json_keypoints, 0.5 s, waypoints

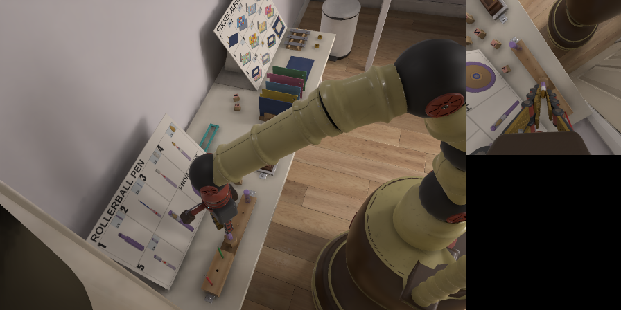R 473 325 142, 1 0 -100, -94 34 -1, 11. Camera 180 545 997, 39 -40 -83, -82 -56 -11
{"arm": {"points": [472.3, 325.0, 261.5, 487.8, 320.0, 141.6, 458.5, 330.8, 141.5]}}

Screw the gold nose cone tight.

{"arm": {"points": [472.0, 325.3, 261.3, 488.9, 312.2, 141.4, 457.1, 339.3, 141.2]}}
